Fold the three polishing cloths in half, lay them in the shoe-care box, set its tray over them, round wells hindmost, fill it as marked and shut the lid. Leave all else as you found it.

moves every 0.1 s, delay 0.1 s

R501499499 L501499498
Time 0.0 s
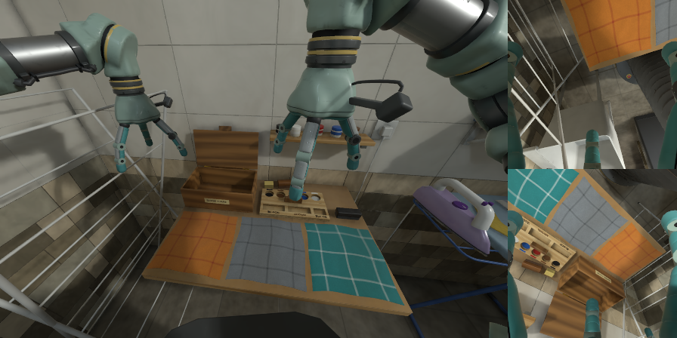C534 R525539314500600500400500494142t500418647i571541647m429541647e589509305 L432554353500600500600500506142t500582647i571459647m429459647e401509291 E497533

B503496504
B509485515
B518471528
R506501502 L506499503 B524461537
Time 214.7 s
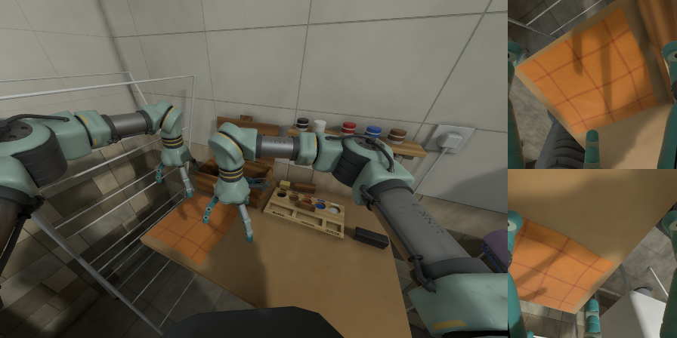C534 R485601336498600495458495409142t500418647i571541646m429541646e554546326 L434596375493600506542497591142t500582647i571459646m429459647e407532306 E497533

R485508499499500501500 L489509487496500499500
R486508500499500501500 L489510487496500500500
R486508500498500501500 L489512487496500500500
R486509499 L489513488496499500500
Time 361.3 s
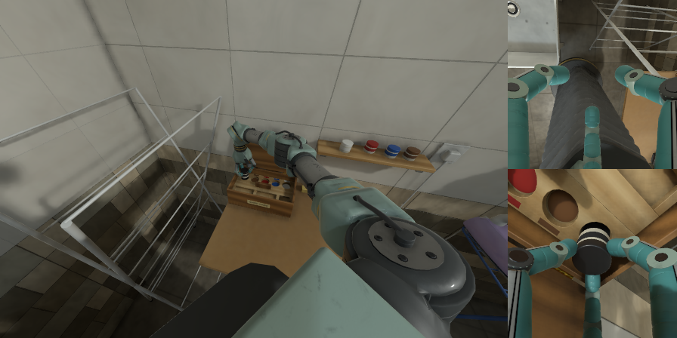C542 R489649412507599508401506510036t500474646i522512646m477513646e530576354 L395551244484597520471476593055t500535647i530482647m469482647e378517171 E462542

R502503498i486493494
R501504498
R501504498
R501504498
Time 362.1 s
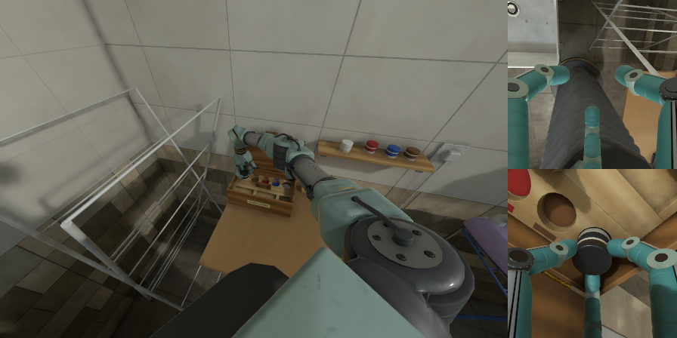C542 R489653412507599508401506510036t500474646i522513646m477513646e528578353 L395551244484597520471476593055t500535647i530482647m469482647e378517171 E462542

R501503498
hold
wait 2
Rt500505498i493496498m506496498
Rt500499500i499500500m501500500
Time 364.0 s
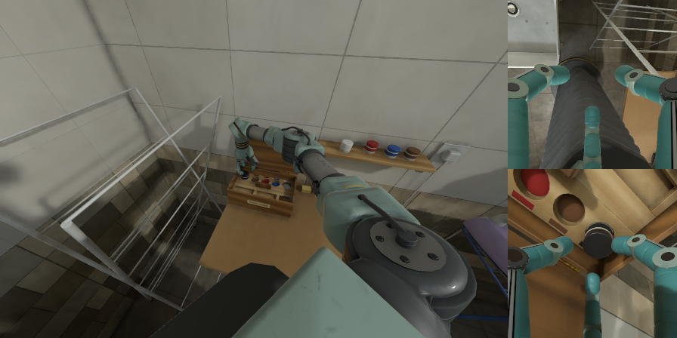C542 R492643411507599509401506510047t500468646i527516647m473516646e536573355 L395551244484597520471476593055t500535647i530482647m469482647e378517171 E462542

R530459488500496501500t500498500i501501500m498501500
R533461487499496500500
R536462487499495500500
R538463487499495500500i501500500
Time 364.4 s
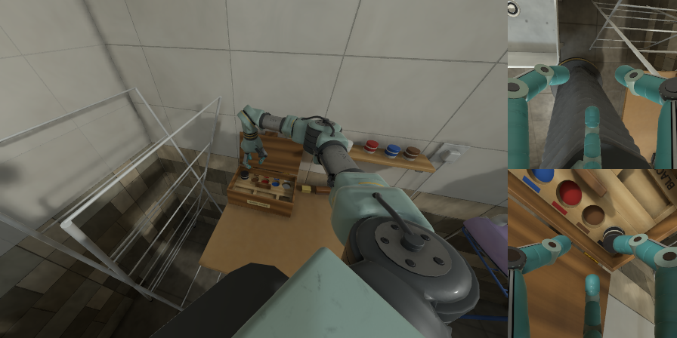C542 R503627406506599509400505505051t500466646i529517647m471517646e555564356 L395551244484597520471476593055t500535647i530482647m469482647e378517171 E462542

R540465486500495500500i501500500
R542466485500496500500
R543467485500496500500
R544468486499496500500
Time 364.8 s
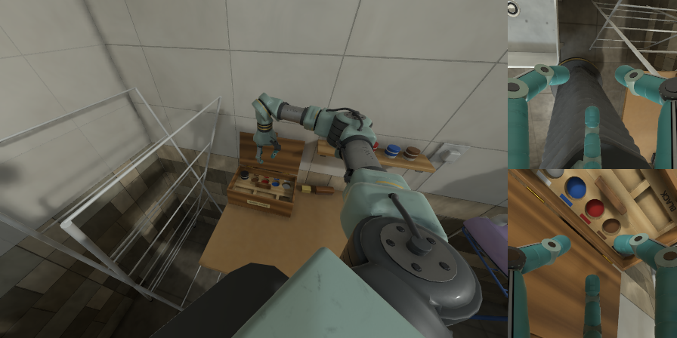C542 R516617402505599510400505500052t500466646i529517647m471517646e567559354 L395551244484597520471476593055t500535647i530482647m469482647e378517171 E462542

R543470486499495500500t500499500i501501500m499500500
R543471486499495500500
R543471486500496500500
R544471487500496500500
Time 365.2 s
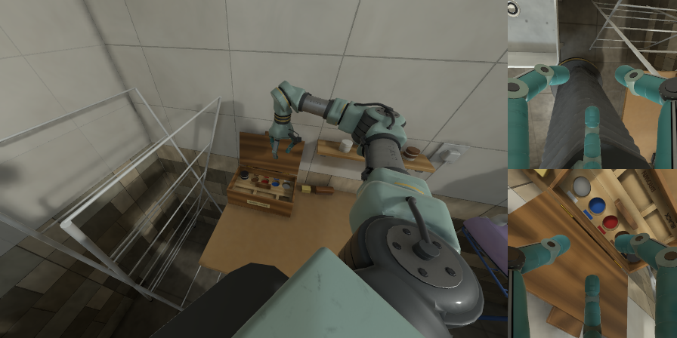C542 R532605397504599510400505494054t500465646i530518647m470517646e584553347 L395551244484597520471476593055t500535647i530482647m469482647e377517171 E462542

R544470488500496500500
R545470489500496500500
R545470489500496500500
R547471491500496500500
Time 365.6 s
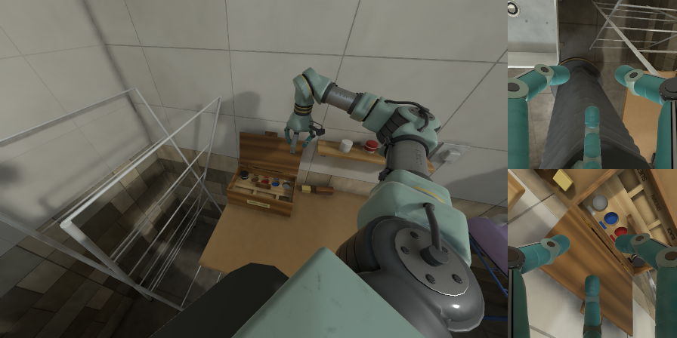C542 R548596394503599510401504489054t500465646i530518647m470517646e596550340 L395551244484597520471476593055t500535647i530482647m469482647e377517171 E462542

R547473491499496500500
R548475493500496499500
R548478493500496499500
R548483494500496499500
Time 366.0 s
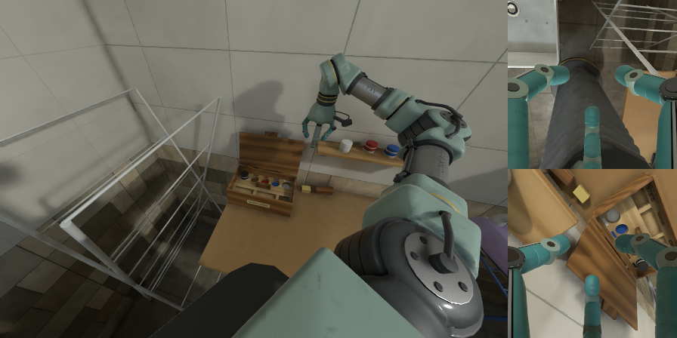C542 R564587392503599511401504484054t500465646i530518647m470517646e604550333 L395551244484597520471476593055t500535647i530482647m469482647e377517171 E462542

R548488495500496500500
R549493497500496500500
R548497500500497500500
R546500504500497499500
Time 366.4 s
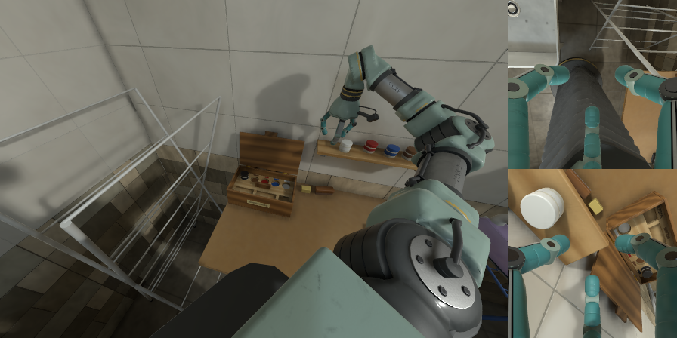C542 R581584391502599511402504479054t500465646i530518647m470517646e610552327 L395551244484597520471476593055t500535647i530482647m469482647e377517171 E462542

R541502506
R532502506500498499500
R524503505
R515504503
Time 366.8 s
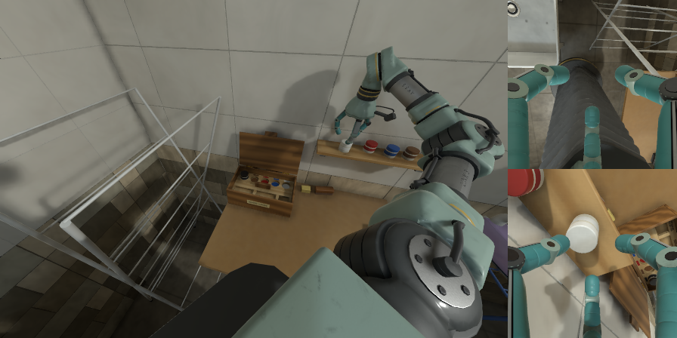C542 R593586394502599510403504477054t500465646i530518647m470517646e611552325 L395551244484597520471476593055t500535647i530482647m469482647e377517171 E462542

R508506501
R503508499
R501509499
R500510498
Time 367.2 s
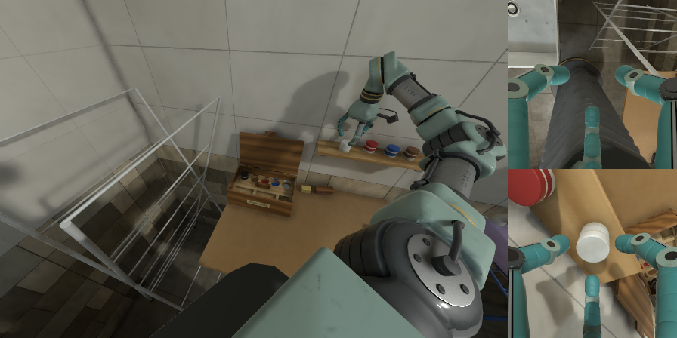C542 R596589394502599510403505477054t500465646i530518647m470517646e612553324 L395551244484597520471476593055t500535647i530482647m469482647e377517171 E462542

R500510499
R500510498
R500509498
R500507498
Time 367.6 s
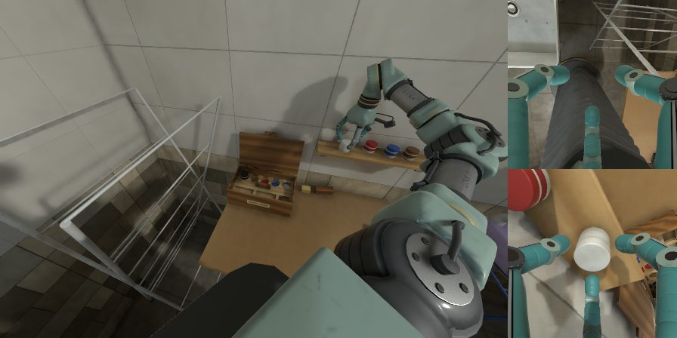C542 R596593394503599510403505477054t500465646i530518647m470517646e613554323 L395551244484597520471476593055t500535647i530482647m469482647e377517171 E462542

R499506498
hold
hold
R500499499
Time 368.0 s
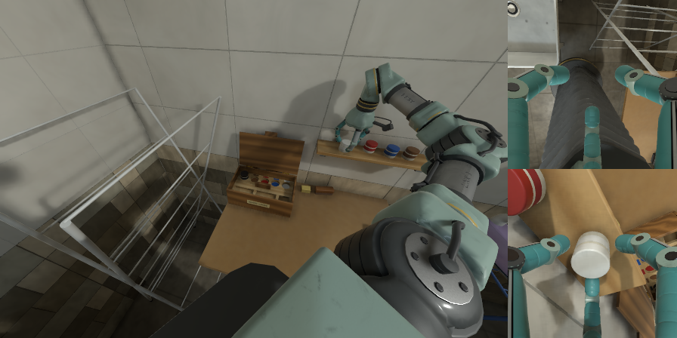C542 R596595394503599510403505477054t500465646i530518647m470517646e613554323 L395551244484597520471476593055t500535647i530482647m469482647e377517171 E462542

hold
Rt500504500i496497500m504498500
hold
Rt500504500i496497500m504498500
Rt500504500i495497500m504498500
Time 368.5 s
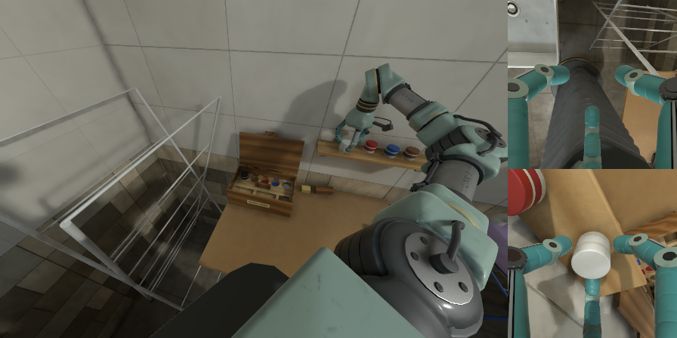C542 R596595394502599510403505477047t500469646i527516647m473516646e613554323 L395551244484597520471476593055t500535647i530482647m469482647e377517171 E462542

Rt500504500i495498500m504498500
Rt500504500i495498500m504498500
Rt500504500i495497500m504498500
Rt500501500i497498499m503498499
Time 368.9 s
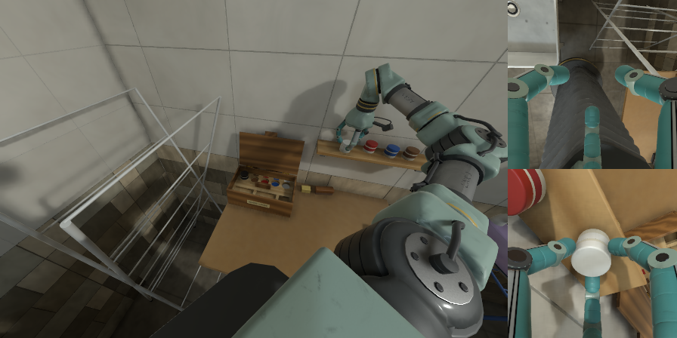C542 R596595394502599510403505477038t500473647i523513647m476514647e613554323 L395551244484597520471476593055t500535647i530482647m469482647e377517171 E462542

Rt500505498i492495496m508495497
Rt500509496i487493494m513492494
R500498498t500511496i487492494m514492494
Rt500508497i489494495m511494495
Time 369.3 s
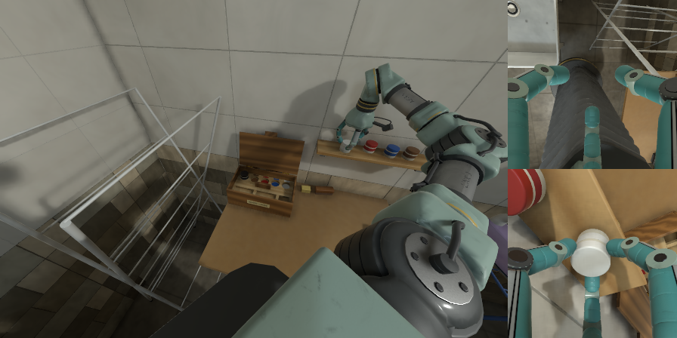C542 R596595394502599510403505477036t500473646i522512646m477513646e613554323 L395551244484597520471476593055t500535647i530482647m469482647e377517171 E462542

hold
Rt500508497
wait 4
R498498498
hold
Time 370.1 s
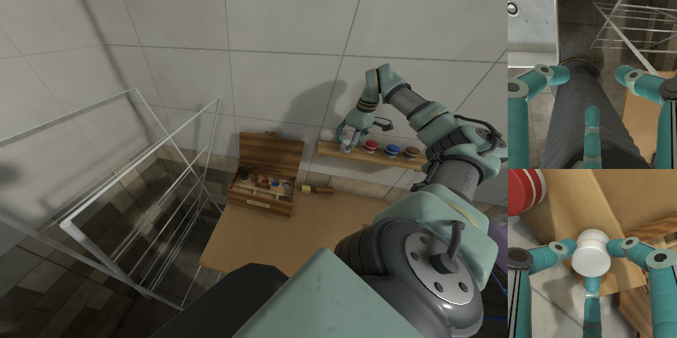C542 R596595394502599510403505477036t500473646i522512646m477513646e613554323 L395551244484597520471476593055t500535647i530482647m469482647e377517171 E462542

hold
hold
hold
R500492498
R498486496500499499500
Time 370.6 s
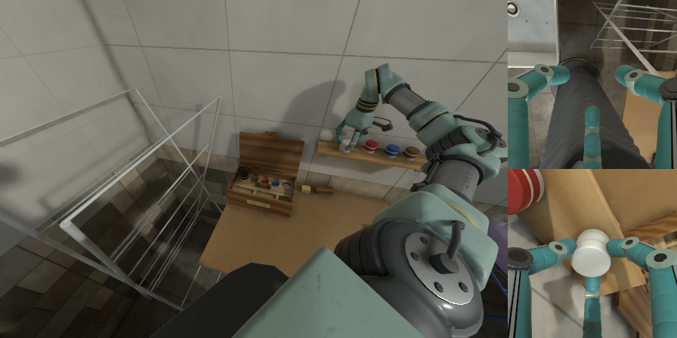C542 R595595394502599510403505477036t500473646i522512646m477513646e613554323 L395551244484597520471476593055t500535647i530482647m469482647e377517171 E462542

R492484492
R484487487500498499500
R469491481500497500500t500509497i488493495m512493495
R456495477500495500500t500510496i488492494
